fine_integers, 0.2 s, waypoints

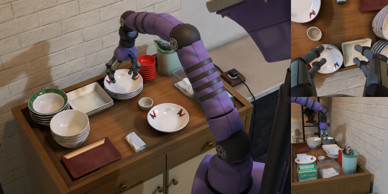R 535 -354 850, 15 10 -98, 75 64 18, 72, tips 19 -44 147, 18 44 147, -18 44 146, -18 -44 147. Camera 53 1100 2065, 19 -73 -66, -97 -24 -2
53514,-35403,85034,12732,27613,2399,7160,1878,-4384,14664,1842,4377,14684,-1842,4362,14641,-1843,-4359,14682

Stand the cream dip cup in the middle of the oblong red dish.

49149,-36991,83630,12398,28404,1154,7196,1877,-4356,14666,1842,4357,14685,-1842,4393,14643,-1842,-4391,14683
